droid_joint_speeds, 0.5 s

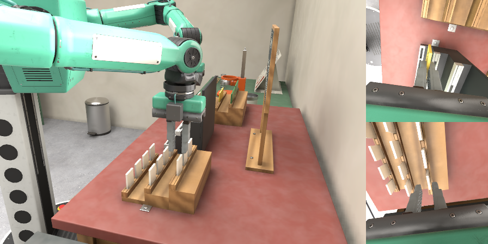R joints 116 80 -123 113 -89 82 -38, 475 -467 938, -1 -1 -100, 94 -33 -1, 20. L joints 100 14 -106 97 -82 78 -29, 541 -18 942, 1 4 -100, 94 -34 -1, 4. Torso joints 615. Base. Camera 436 -1063 1223, 8 93 -35, 100 -8 2

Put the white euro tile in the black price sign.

[0.00, 0.00, 0.00, 0.00, 0.00, 0.00, 0.00, 0.81, -0.01, -0.54, 0.11, -0.38, 0.08, 0.11, 0.16, 1.00, 0.000, 0.000, 0.000, 0.000]
